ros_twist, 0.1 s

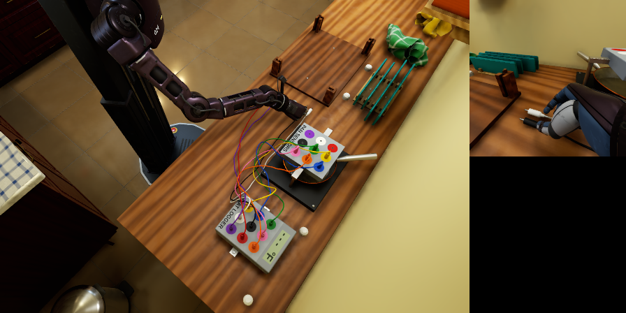R 649 -59 45, 34 54 -77, 85 -53 0, 8, tips 13 25 104, 13 54 106, 5 37 62, -8 33 56, -18 33 50. Base. Camera 476 -764 942, -7 46 -89, 99 12 -2

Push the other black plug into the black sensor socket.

twist: {linear: {x: 0.027, y: 0.046, z: -0.046}, angular: {x: 0.00, y: 0.00, z: -0.07}}
gripper: {position: 0.008}
thumb: {thumb_x: 0.000, thumb_y: 0.000, thumb_z: 0.000}
index: {index_x: 0.000, index_y: 0.000, index_z: 0.000}
middle: {middle_x: 0.000, middle_y: 0.000, middle_z: 0.000}
ring: {ring_x: 0.000, ring_y: 0.000, ring_z: 0.000}
little: {little_x: 0.000, little_y: 0.000, little_z: 0.000}
cmd_vel: {linear: {x: 0.000, y: 0.000}, angular: {z: 0.00}}
